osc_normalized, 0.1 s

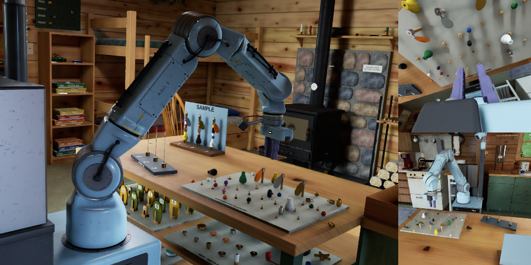R 565 -121 143, -1 0 -100, -24 -97 0, 21. Base. Camera -426 -871 432, 67 72 -19, 74 -67 6

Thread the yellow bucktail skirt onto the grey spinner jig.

[0.151, 0.077, -0.063, 0.000, 0.000, 0.000, 0.41, 0.000, 0.000, 0.000]
